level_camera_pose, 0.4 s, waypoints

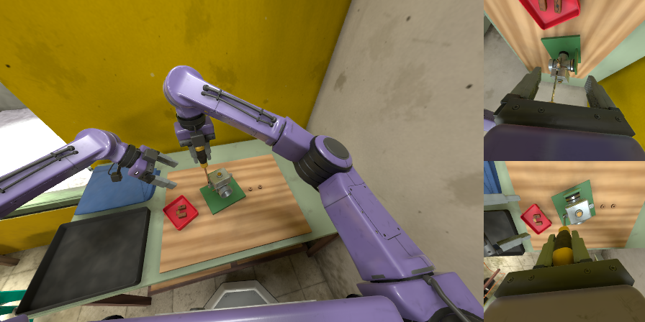R -125 362 350, 0 100 0, 93 0 37, 30. L -240 443 343, 63 77 13, -21 0 98, 85. Base. Camera 641, 0 74 67, 100 0 0
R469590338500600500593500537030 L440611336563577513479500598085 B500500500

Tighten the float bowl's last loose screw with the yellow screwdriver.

R469591338500600500511500599000
